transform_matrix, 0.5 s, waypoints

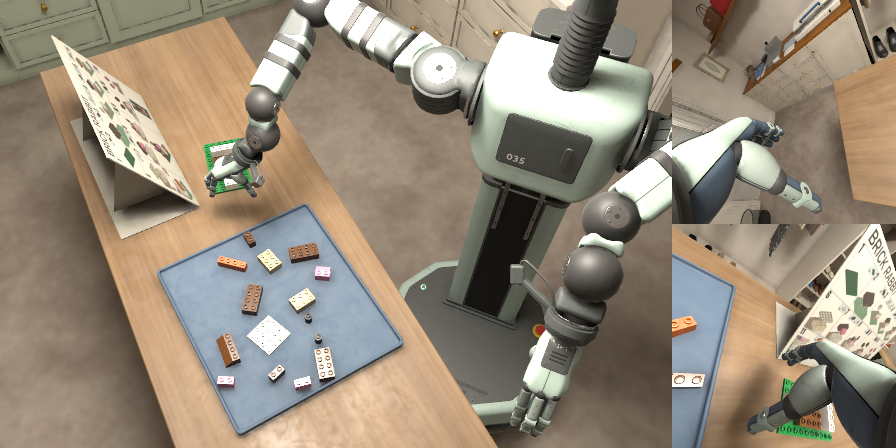R 244 -600 86, 1 9 -100, 28 -96 -8, 81, tips 12 -8 104, 20 86 105, 6 87 105, -9 34 55. L 571 91 390, 0 0 -100, -100 0 0, 81, tips 13 10 103, 18 -89 104, 3 -89 105, -11 -90 102. Base. Camera 996 -12 1280, -53 -23 -82, -41 91 0
right matrix: 0.960 0.279 0.011 0.244 0.276 -0.957 0.090 -0.600 0.036 -0.083 -0.996 0.086; gripper: 0.081; thumb: 0.012 -0.008 0.104; index: 0.020 0.086 0.105; middle: 0.006 0.087 0.105; ring: -0.009 0.034 0.055
left matrix: 0.001 -1.000 -0.003 0.571 -1.000 -0.001 0.001 0.091 -0.001 0.003 -1.000 0.390; gripper: 0.081; thumb: 0.013 0.010 0.103; index: 0.018 -0.089 0.104; middle: 0.003 -0.089 0.105; ring: -0.011 -0.090 0.102
base: 0.000 0.000 0.000

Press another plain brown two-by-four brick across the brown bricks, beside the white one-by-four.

right matrix: 0.540 0.842 -0.016 0.333 0.841 -0.538 0.060 -0.532 0.042 -0.046 -0.998 0.082; thumb: 0.012 -0.009 0.104; index: 0.020 0.087 0.105; middle: 0.005 0.087 0.105
left matrix: 0.001 -1.000 -0.002 0.571 -1.000 -0.001 -0.001 0.092 0.001 0.002 -1.000 0.390
